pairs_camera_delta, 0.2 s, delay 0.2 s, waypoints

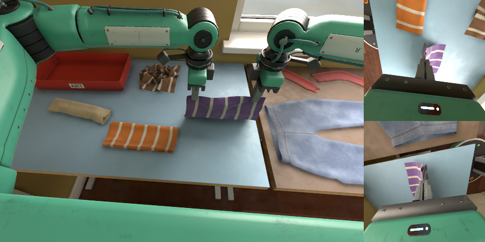R 231 -76 556, 0 59 81, -7 81 -58, 2. L 42 -83 564, 0 58 81, 7 -81 58, 2. Base. Head 4 54. Camera 572, 0 -58 -81

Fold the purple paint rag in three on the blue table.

R: position x=-19 y=-31 z=-22 rotation rx=+0.0 ry=+0.5 rz=-0.1 grip=+1 | L: position x=-17 y=-31 z=-22 rotation rx=-0.3 ry=+0.1 rz=-0.2 grip=+1 | base forward=+0 left=+0 turn_left=+0.0
